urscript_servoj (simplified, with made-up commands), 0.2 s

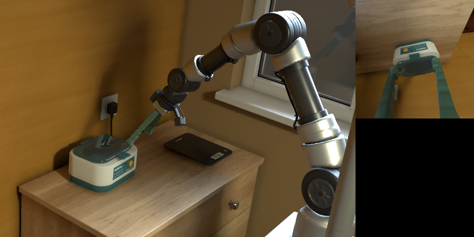R joints 8 29 6 105 6 15 -15, 672 -20 195, 51 4 -86, -10 100 -1, 87. Torso joints 334. Camera -342 1307 987, 51 -77 -39, -80 -59 11
servoj([0.1408, 0.5057, 0.1034, 1.8317, 0.1026, 0.2610, -0.2570])
rq_move(23)
set_torso([0.334])

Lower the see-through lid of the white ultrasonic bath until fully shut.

servoj([0.1496, 0.4233, 0.1041, 1.8482, 0.1054, 0.3304, -0.2577])
rq_move(0)
